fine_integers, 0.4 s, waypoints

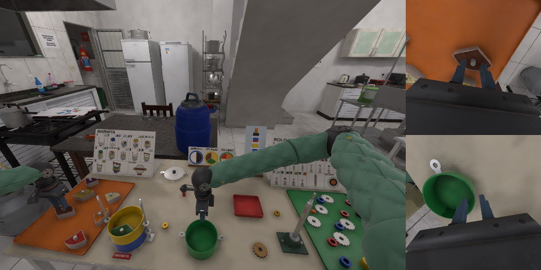R 577 -115 89, 0 0 -100, 95 -30 0, 28. L 794 540 63, 0 0 -100, 29 96 0, 32. Base. Camera 153 -17 706, 87 -20 -46, -22 -98 0
57746,-11540,8886,25297,18615,-48,2759,79368,53954,6341,-4572,-31067,54,3198,0,0,0

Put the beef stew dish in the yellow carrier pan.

57745,-11542,8886,25307,18623,-42,2759,79448,53897,4749,-4577,-31060,75,0,-4,0,1
